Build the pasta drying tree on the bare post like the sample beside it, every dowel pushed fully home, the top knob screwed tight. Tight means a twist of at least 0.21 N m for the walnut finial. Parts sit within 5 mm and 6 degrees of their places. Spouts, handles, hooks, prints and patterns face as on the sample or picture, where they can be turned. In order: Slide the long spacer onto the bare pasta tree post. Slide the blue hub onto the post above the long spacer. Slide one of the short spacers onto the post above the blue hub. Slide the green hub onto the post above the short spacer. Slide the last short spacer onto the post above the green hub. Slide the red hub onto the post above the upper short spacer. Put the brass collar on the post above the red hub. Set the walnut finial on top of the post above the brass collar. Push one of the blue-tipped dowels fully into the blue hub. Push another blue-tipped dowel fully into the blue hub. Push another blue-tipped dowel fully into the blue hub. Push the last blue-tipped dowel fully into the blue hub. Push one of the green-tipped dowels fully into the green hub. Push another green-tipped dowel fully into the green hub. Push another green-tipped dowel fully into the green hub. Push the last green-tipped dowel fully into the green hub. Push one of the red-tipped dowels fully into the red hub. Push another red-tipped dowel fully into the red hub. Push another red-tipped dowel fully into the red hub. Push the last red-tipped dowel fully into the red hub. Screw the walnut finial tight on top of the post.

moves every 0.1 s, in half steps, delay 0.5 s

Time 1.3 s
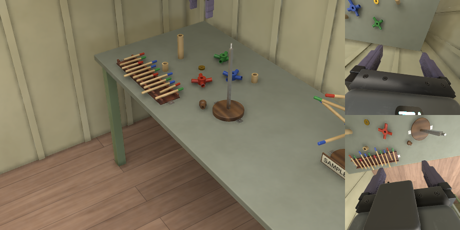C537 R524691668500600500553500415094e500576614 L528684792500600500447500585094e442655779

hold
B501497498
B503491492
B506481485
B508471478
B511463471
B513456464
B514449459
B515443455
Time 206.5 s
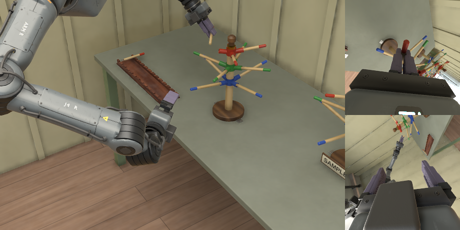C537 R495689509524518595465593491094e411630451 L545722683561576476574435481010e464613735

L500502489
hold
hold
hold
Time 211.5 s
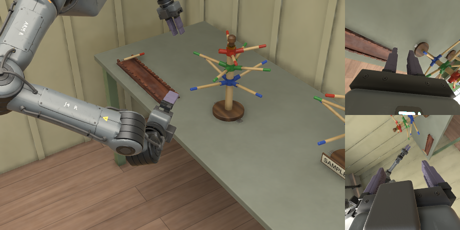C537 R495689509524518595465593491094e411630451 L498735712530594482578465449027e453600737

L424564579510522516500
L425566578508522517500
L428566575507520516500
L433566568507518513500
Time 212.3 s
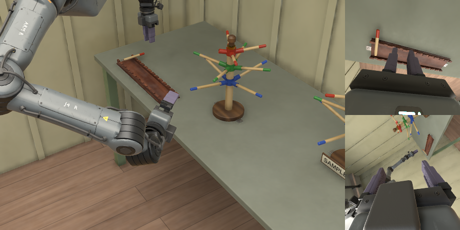C537 R495689509524518595465593491094e411630451 L464763748499600490561493421027e461622735

L500506503
hold
hold
L500512497
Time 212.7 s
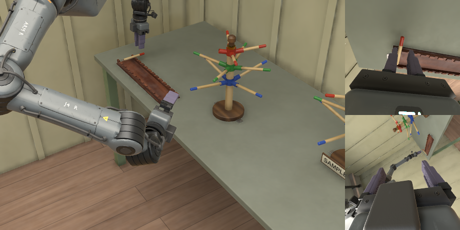C537 R495689509524518595465593491094e411630451 L453776758491599494553499415027e461637730

L499524499
L497532497
L497534497
L499532496
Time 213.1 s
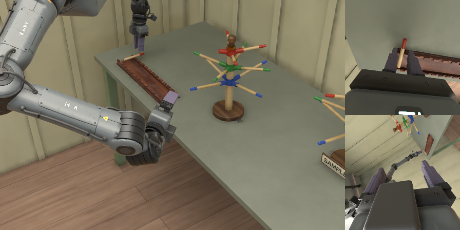C537 R495689509524518595465593491094e411630451 L453778759491599494553500415027e461638730

L499526499
L499514501
L499504501
hold
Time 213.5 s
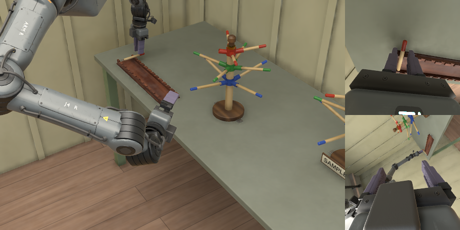C537 R495689509524518595465593491094e411630451 L453783758491599494553500415027e460646726

hold
L501500499500500500473
hold
L500500500
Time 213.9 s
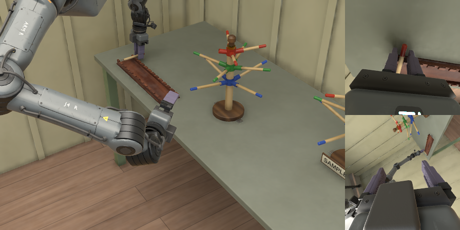C537 R495689509524518595465593491094e411630451 L452788758491599494553500415027e459651724

hold
hold
hold
L500498500
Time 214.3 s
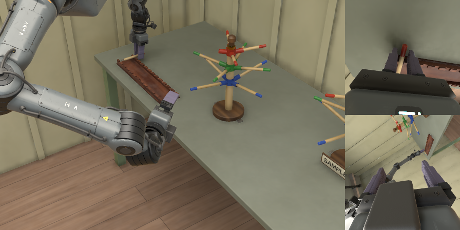C537 R495689509524518595465593491094e411630451 L452788758491599494553500415027e459650724

L500484500
L501466499
L506448494503494503500
L510438482504482504500
L520440458508464509500
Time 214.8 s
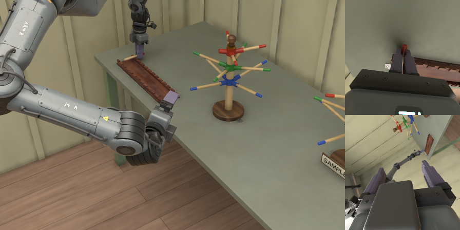C537 R495689509524518595465593491094e411630451 L452788758491599494553500415010e459650724

L531444434511448514500
L539442417511436520500
L542436412511430523500
L542432409510428527500
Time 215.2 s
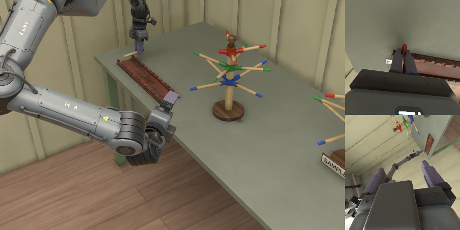C537 R495689509524518595465593491094e411630451 L453779756490599496556502417010e462636730

L542434406505428528500
L544434402501428527500
L544434402498428527500
L545436400495428527500
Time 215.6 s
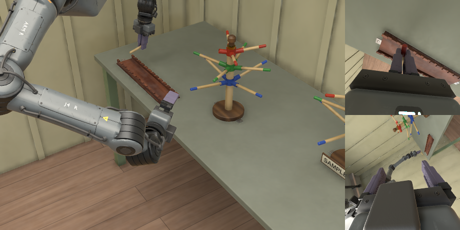C537 R495689509524518595465593491094e411630451 L460765741480598498584516448010e463621734

L547438396493428524500
L550440393491430522500
L550444393490432521500
L552446393490434518500
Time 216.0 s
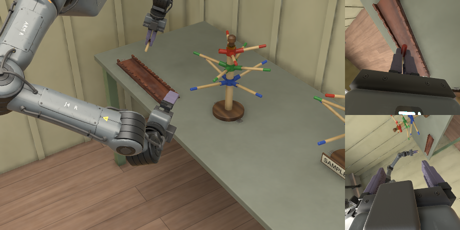C537 R495689509524518595465593491094e411630451 L470750721465593487594535499010e465617735

L552448393490434515500
L554454392491436514500
L554460389493440513500
L557464389494444511500
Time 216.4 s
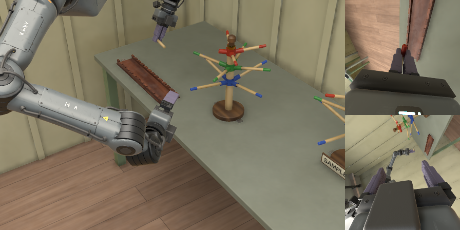C537 R495689509524518595465593491094e411630451 L481736698463585463574551543010e465615735

L558468391496446513500
L558472396494448514500
L558476405493452513500
L555484427493462513500e530520491
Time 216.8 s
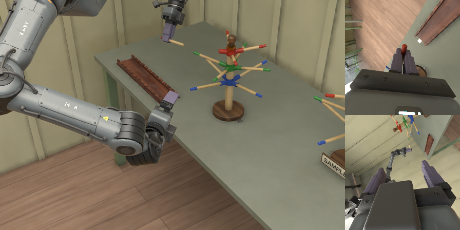C537 R495689509524518595465593491094e411630451 L492725674477579443540561568010e464612735

L553492451491472511500e530524488
L551498472494484508500e526522489
L536504488497494506500
L520502497
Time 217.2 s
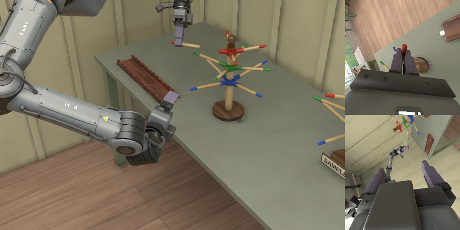C537 R495689509524518595465593491094e411630451 L507718648496574433500567574010e467616734

L506502500500498500500
hold
hold
L510500502499502499500
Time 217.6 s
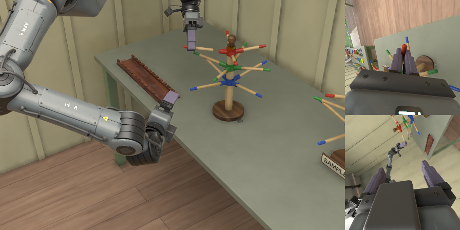C537 R495689509524518595465593491094e411630451 L517717641500571430485569570010e473621732

L517502503
L523500500500500497500
L525500500
L528500500501500496500
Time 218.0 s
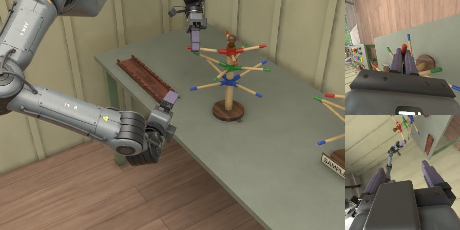C537 R495689509524518595465593491094e411630451 L518717641501571430485569570010e474621732

L538500502503498494500
L547500502502496493500
L552498502
L551498504
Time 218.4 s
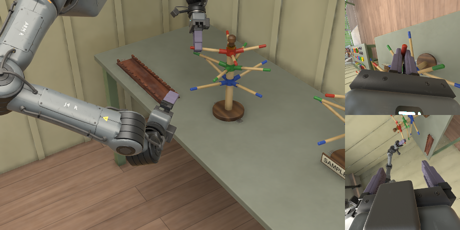C537 R494689509524518595465593491094e411630451 L521718641501571429486570570010e475622731

L548496504500496492500
L541494502
L540494503
L533496502500496494500
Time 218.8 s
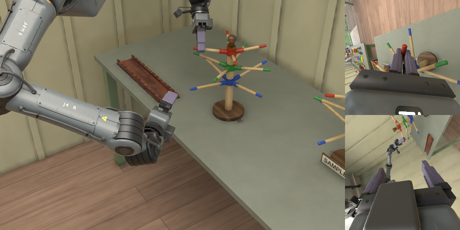C537 R494689509524518595465593491094e411630451 L525719641501571430486569571010e477624730

L523498500
L514500500500498497500
L506500500500498500500
L506500500
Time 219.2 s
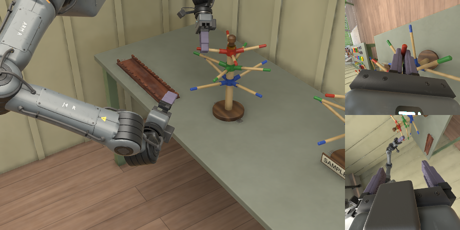C537 R494689509524518595465593491094e411630451 L526719642500571430487570571010e478625729

hold
L504502501
L504502501500500500500
hold
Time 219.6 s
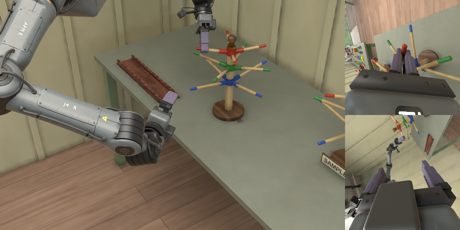C537 R494689509524518595465593491094e411630451 L526719642500571430487570570010e478624729

hold
L504500501500498500535
hold
hold
L504498504
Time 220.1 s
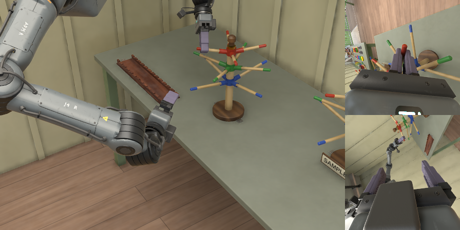C537 R495689509524518595465593491094e411630451 L526719642501571430487570570010e478624729

hold
L500496503
L498488513
L500476523
L505464531508504500500
L514458531517506500500
L532456519535512499500
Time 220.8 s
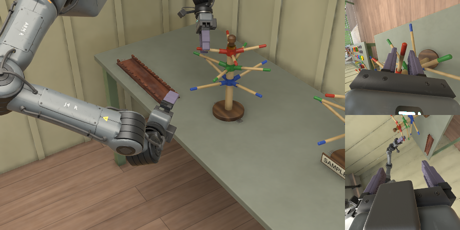C537 R495689509524518595465593491094e411630451 L527718642501571430486570570044e477624730

L549458505552514499500
L572454488559508498500e607512444
L587454477558502497500e628506420
L582464473548496498500e623490411
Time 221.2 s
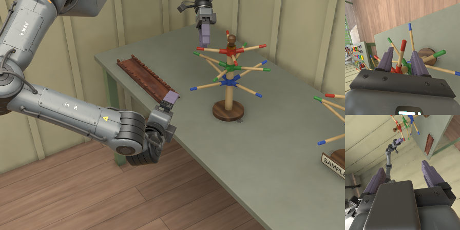C537 R495689509524518595465593491094e411630451 L527712648500574433487567573045e475619732

L565478473540494498500e605476412
L536498488535502496500e576470429
L514514500531508498500e550472448
L501526504520508497500e532486464
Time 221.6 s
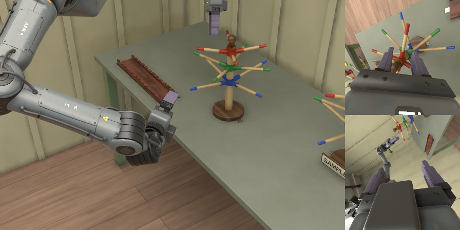C537 R495689509524518595465593491094e411630451 L540702648497594465494535593045e495621721

L500530503e513490485
L499520501503502500500
hold
hold
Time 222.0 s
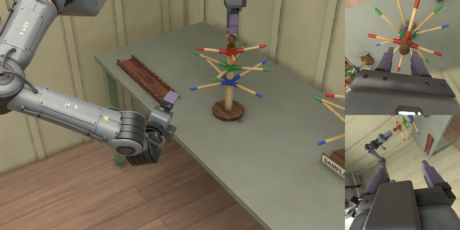C537 R495689509524518595465593491094e411630451 L552699644500600494494506600045e513615705

hold
L500514500e501496499
L500526497e504492496
L500530497e506500492
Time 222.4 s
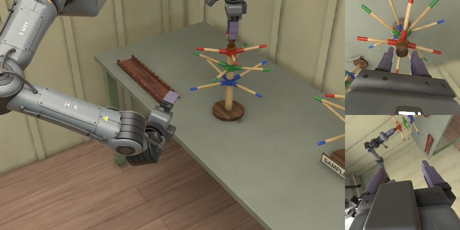C537 R495689509524518595465593491094e411630451 L552704645500600500497500600045e515614703

L500528500
L500518500
hold
hold
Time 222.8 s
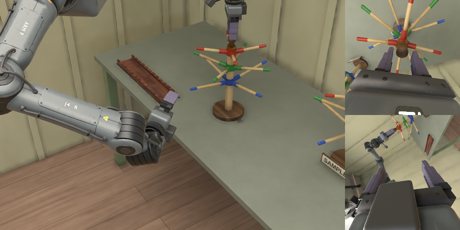C537 R495689509524518595465593491094e411630451 L551706645500600500497500600045e515613702

hold
hold
L500500500500500500460
L500500500500500500460
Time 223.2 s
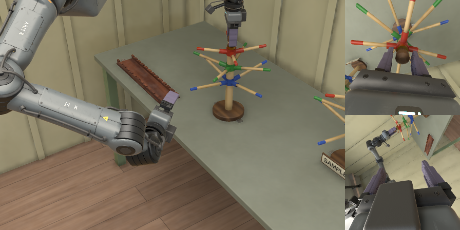C537 R495689509524518595465593491094e411630451 L551711644500600500497500600045e516614701

L500500500500500500460
L500500500500500500460
L500500500500500500469
hold
L500500500500508500500
L500500500500524500500
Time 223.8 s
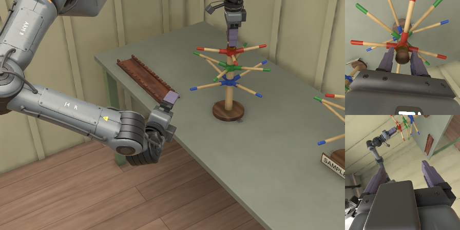C537 R495689509524518595465593491094e411630451 L551711644500600500497500600031e516614701

L500500500500548500500
L500500500500576500500
L500500500500596500500e504486496
L500500500500604500500
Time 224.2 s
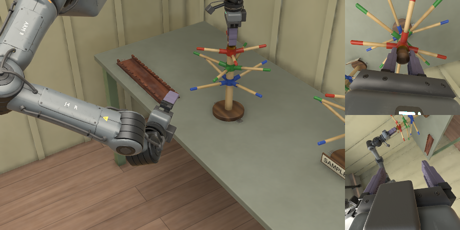C537 R495689509524518595465593491094e411630451 L551711644500600500502500600030e516614701

L500500500500606500500
L500500500500608500500e506482494
L500500500500608500500
L500500500500608500500
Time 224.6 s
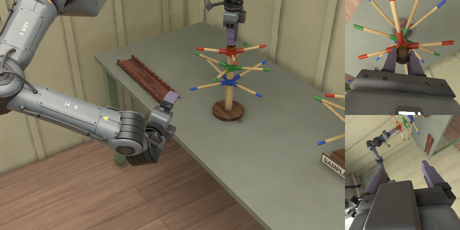C537 R495689509524518595465593491094e411630451 L552711644500600500550500586030e516613701

L500500500500608500500e503482494
L500500500500606500500
L500500500500606500500
L500500500500608500500e504482493
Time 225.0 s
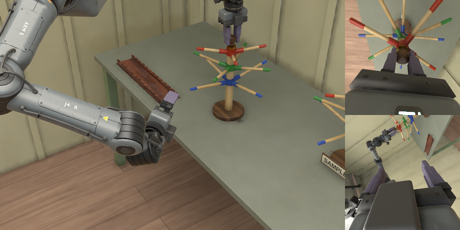C537 R495689509524518595465593491094e411630451 L551711644500600500598500522030e517609700

L500500500500608500500
L500500500500606500500
L500500500500608500500
L500500500500608500500e503494494
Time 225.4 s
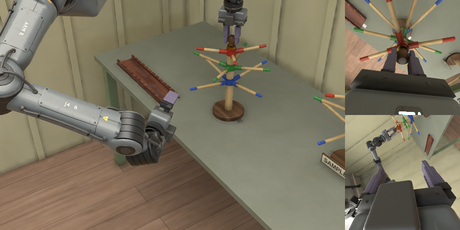C537 R495689509524518595465593491094e411630451 L551711644500600500583500444030e518606699

L500500500500606500500
L500500500500606500500e500504500
L500500500500608500500
L500500500500608500500e500502500
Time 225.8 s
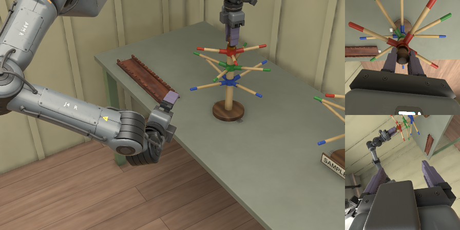C537 R495689509524518595465593491094e411630451 L551711644500600500514500401030e519602697

L500500500500606500500e500504500
L501500499500606500500
L501500499500608500500e501498499
L500500500500608500500
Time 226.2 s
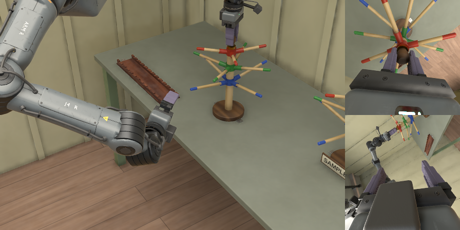C537 R495689509524518595465593491094e411630451 L551711644500600500437500422030e519602697

L500500500500606500500
L500500500500602500500
L500500500500586500500
L500500500500562500500
